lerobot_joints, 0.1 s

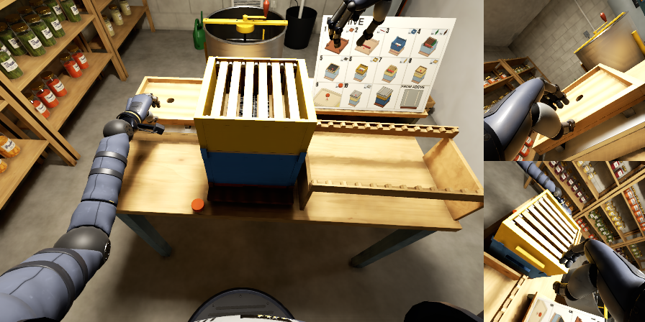R joints 106 43 -93 60 127 -80 -70, 638 -264 449, 18 -2 -98, 9 100 0, 35, tips 15 22 125, 23 72 126, 6 72 126, -10 40 66, -22 39 60. L joints 31 14 -5 64 32 -24 -18, 759 284 146, 57 -6 -82, -81 8 -57, 30, tips 15 -24 124, 21 -69 125, 4 -69 125, -13 -70 122, -28 -72 109. Torso joints 700. Base. Camera 124 -3 702, 59 -2 -81, -4 -100 0
{"right_j1.pos": 106.2, "right_j2.pos": 43.3, "right_j3.pos": -92.6, "right_j4.pos": 60.2, "right_j5.pos": 126.6, "right_j6.pos": -79.9, "right_j7.pos": -70.2, "right_grip.pos": 37, "right_thumb_x.pos": 15.3, "right_thumb_y.pos": 21.9, "right_thumb_z.pos": 124.7, "right_index_x.pos": 23.4, "right_index_y.pos": 72.4, "right_index_z.pos": 125.8, "right_middle_x.pos": 6.4, "right_middle_y.pos": 72.2, "right_middle_z.pos": 125.5, "right_ring_x.pos": -9.7, "right_ring_y.pos": 40.2, "right_ring_z.pos": 66.2, "right_little_x.pos": -21.6, "right_little_y.pos": 38.9, "right_little_z.pos": 59.9, "left_j1.pos": 31.4, "left_j2.pos": 14.4, "left_j3.pos": -5.4, "left_j4.pos": 64.1, "left_j5.pos": 32.2, "left_j6.pos": -24.0, "left_j7.pos": -17.9, "left_grip.pos": 31, "left_thumb_x.pos": 15.3, "left_thumb_y.pos": -24.1, "left_thumb_z.pos": 123.9, "left_index_x.pos": 21.0, "left_index_y.pos": -69.0, "left_index_z.pos": 125.1, "left_middle_x.pos": 4.1, "left_middle_y.pos": -69.3, "left_middle_z.pos": 125.4, "left_ring_x.pos": -12.5, "left_ring_y.pos": -69.9, "left_ring_z.pos": 121.7, "left_little_x.pos": -27.5, "left_little_y.pos": -72.1, "left_little_z.pos": 109.2, "t1.pos": 700.4, "forward.pos": 0.0, "left.pos": 0.0, "turn_left.pos": 0.0}

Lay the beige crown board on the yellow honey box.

{"right_j1.pos": 106.2, "right_j2.pos": 43.3, "right_j3.pos": -92.6, "right_j4.pos": 60.3, "right_j5.pos": 126.6, "right_j6.pos": -79.9, "right_j7.pos": -70.1, "right_grip.pos": 37, "right_thumb_x.pos": 15.4, "right_thumb_y.pos": 21.5, "right_thumb_z.pos": 124.8, "right_index_x.pos": 23.5, "right_index_y.pos": 72.7, "right_index_z.pos": 125.9, "right_middle_x.pos": 6.4, "right_middle_y.pos": 72.4, "right_middle_z.pos": 125.6, "right_ring_x.pos": -9.7, "right_ring_y.pos": 40.3, "right_ring_z.pos": 66.4, "right_little_x.pos": -21.3, "right_little_y.pos": 38.9, "right_little_z.pos": 60.3, "left_j1.pos": 31.7, "left_j2.pos": 13.7, "left_j3.pos": -5.0, "left_j4.pos": 63.2, "left_j5.pos": 31.1, "left_j6.pos": -23.4, "left_j7.pos": -17.6, "left_grip.pos": 32, "left_thumb_x.pos": 15.4, "left_thumb_y.pos": -23.9, "left_thumb_z.pos": 123.9, "left_index_x.pos": 21.0, "left_index_y.pos": -69.1, "left_index_z.pos": 125.1, "left_middle_x.pos": 4.1, "left_middle_y.pos": -70.0, "left_middle_z.pos": 125.1, "left_ring_x.pos": -12.5, "left_ring_y.pos": -70.4, "left_ring_z.pos": 121.8, "left_little_x.pos": -27.4, "left_little_y.pos": -72.7, "left_little_z.pos": 109.1, "t1.pos": 700.3, "forward.pos": 0.0, "left.pos": 0.0, "turn_left.pos": 0.0}
